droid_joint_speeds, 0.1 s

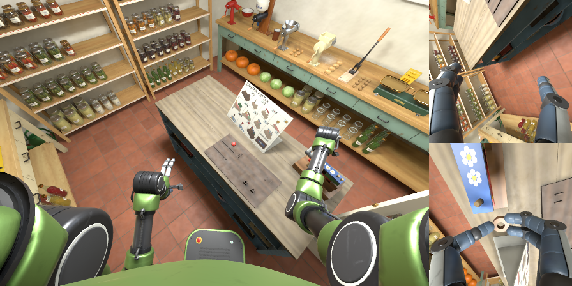R joints 27 20 80 -21 -65 -146, 571 -512 194, 0 0 -100, -53 85 0, 17, tips 0 -18 129, 12 15 131, -12 17 131. L joints 0 -29 140 0 -107 0, 370 221 271, 69 0 -72, -72 0 -69, 126, tips 0 75 145, 12 -74 147, -12 -74 147. Torso joints 815. Base. Camera 102 3 987, 54 3 -84, 6 -100 0

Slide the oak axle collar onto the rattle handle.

[0.14, 0.09, -0.26, -0.07, 0.17, 0.20, 0.99, 0.000, 0.000, 0.000, 0.000, 0.000, 0.000, 0.000, 0.000, 0.000, 0.01, 0.00, 0.00, 0.00, 0.00, -0.01, 0.00, 0.000, 0.000, 0.000, 0.000, 0.000, 0.000, 0.000, 0.000, 0.000, 0.000, 0.000, 0.000, 0.00]
